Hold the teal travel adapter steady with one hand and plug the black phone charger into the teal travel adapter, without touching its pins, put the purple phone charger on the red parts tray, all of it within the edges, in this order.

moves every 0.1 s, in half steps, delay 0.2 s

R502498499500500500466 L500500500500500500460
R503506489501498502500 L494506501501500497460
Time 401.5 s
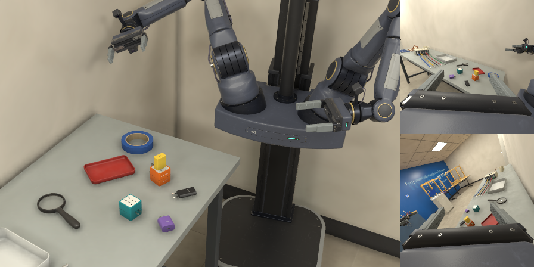C533 R444713696502507400409540501110e510681785 L579718613401507491491499600110e655649658

R501516471505496504500 L482514501501500497460
R501528448507494508500 L468524501501498495500
R502538429511492510500 L456534501503496489500
R502548415513488513500 L444542504504496484464
R501552408515484517500 L435548504505496481500
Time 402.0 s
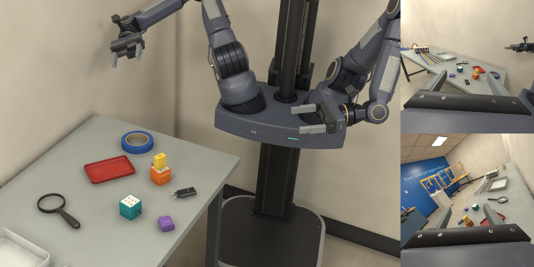C533 R444719686506512401407536499076e503682783 L573723613401512490489498599081e653650655

R500552404518482517500 L431552502504494479500
R499554402519480519500 L430554505505494478500
R501554401519478519500 L429554506506494475500
R500554404519478519500 L429554506505492474500
R502552406518476522500 L430552505505492474500
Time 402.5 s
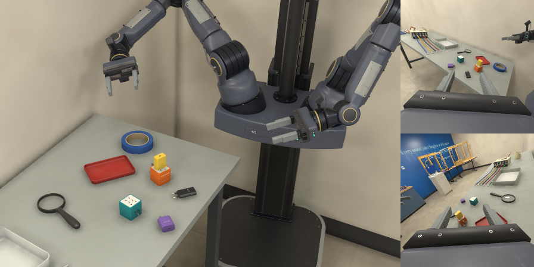C533 R444733660520528406403522486076e480684769 L554737614406531487485496599060e643652646

R502552406518474522500 L431554506507492473500
R500552404517472520500 L430554505506492471500
R502552406517472520500 L433552505506490471500
R503554405517470520500 L433552505506490471500
R504552409516468518500 L435552504506490471500
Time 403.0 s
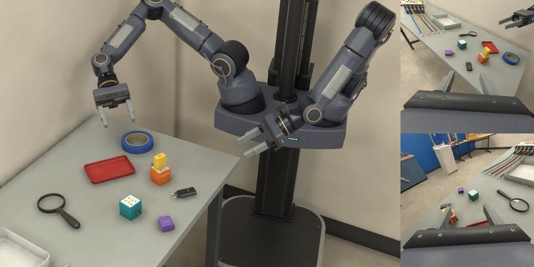C533 R444748634535547419407508464076e461689743 L534752615418555482476495597060e623654641

R507552407516466518500 L433554505506490471500
R506554410515466517500 L437556503504490472500
R509554410513464518500e474574380 L443552502503490475500
R511554414512466516500e483588382 L447550501504492476500
R512550427512470512500e498580389 L455544499503494482500
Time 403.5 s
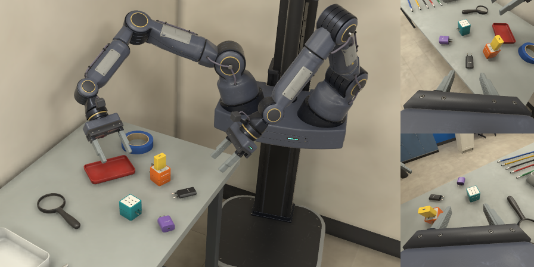C533 R445763610549563440423500437076e451702711 L517767616437575479467498594060e597660644

R517546439508474509500e509568399 L464538498502494487500
R518540452506482506500e515550421 L471532499500496493500
R519532465e512532451 L477526497
R516520481 L488518496
L496506498500500500500
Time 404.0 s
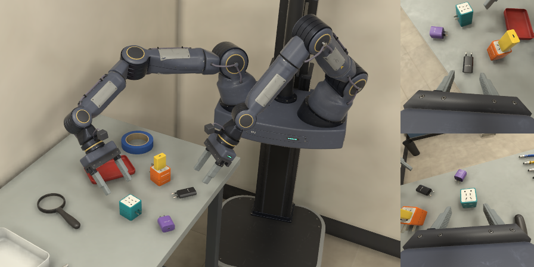C533 R448775594555570456437501423076e452717689 L507777615447582479463500593060e585668644

hold
hold
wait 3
R504494502 L504498502
hold
hold
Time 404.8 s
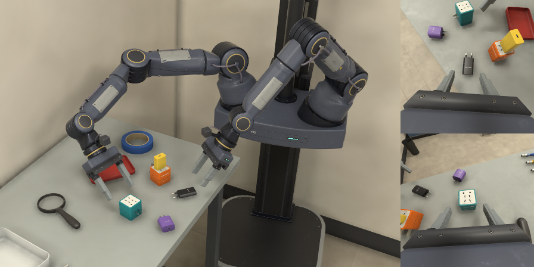C533 R449776593555570455436501423076e452718688 L506778614447582479463500593060e584669644

hold
R511512491499498503500 L494514501
R522526482 L484532500500498500500
R529534478 L479544496
R527534479 L478542495498498501500
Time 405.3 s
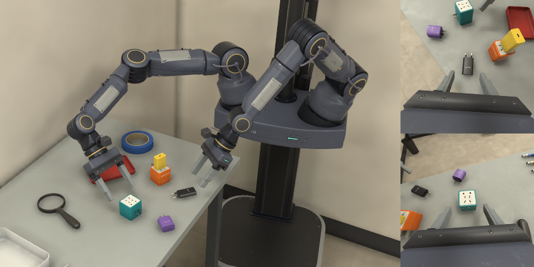C533 R452779591555571455437500422076e453719686 L504782614447582479462500593060e581671644

R525528483 L481534492
R521520488 L485524495
R511510496 L493512497
R506502499 L500502500500500500500
hold
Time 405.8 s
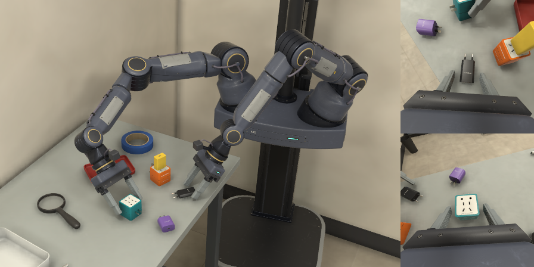C533 R457786587555571456437500422076e454723683 L500790613447582478461500592060e574679644

R503496501500500500460 L504498502500500500460
R503498501500500500460 L502498503500500500460
R502498503500500500460 L501498502500500500460
R502498503 L501498502500500500460
R501496502500500500460 L503500501500500500460
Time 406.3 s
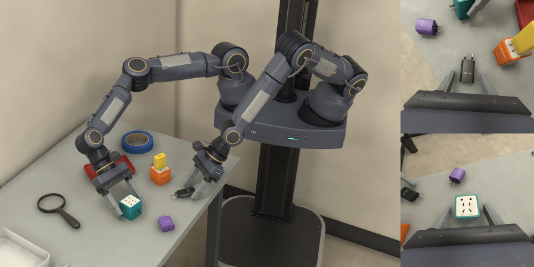C533 R457786587555571456437500422075e454723683 L500790613447582478461500592044e575679643

R503498501500500500460 L501498502500500500490
R503498501498500501460 L503498501500500500490
R503498501498500501490 L503498501500500500490
R503498501500500500490 L501496502
R503498501500500500490 L501484502
